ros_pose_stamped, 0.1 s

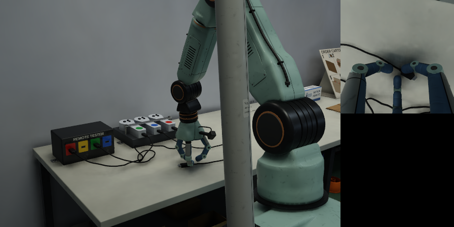R 364 -49 13, -4 -11 -99, 31 94 -12, 21, tips 0 -18 132, 16 9 133, -16 10 133. Base. Camera -528 681 525, 78 -56 -29, -58 -82 1
pose: {position: {x: 0.3635, y: -0.0486, z: 0.0126}, orientation: {x: -0.159, y: -0.986, z: 0.057, w: 0.011}}
gripper: {position: 0.0206}
thumb: {thumb_x: 0.0000, thumb_y: -0.0184, thumb_z: 0.1324}
index: {index_x: 0.0157, index_y: 0.0093, index_z: 0.1326}
middle: {middle_x: -0.0156, middle_y: 0.0095, middle_z: 0.1326}
base: {forward: 0.0000, left: 0.0000, turn_left: 0.000}

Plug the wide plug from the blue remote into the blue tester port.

pose: {position: {x: 0.3630, y: -0.0487, z: 0.0077}, orientation: {x: -0.159, y: -0.986, z: 0.057, w: 0.011}}
gripper: {position: 0.0205}
thumb: {thumb_x: 0.0000, thumb_y: -0.0183, thumb_z: 0.1324}
index: {index_x: 0.0160, index_y: 0.0095, index_z: 0.1327}
middle: {middle_x: -0.0158, middle_y: 0.0097, middle_z: 0.1327}
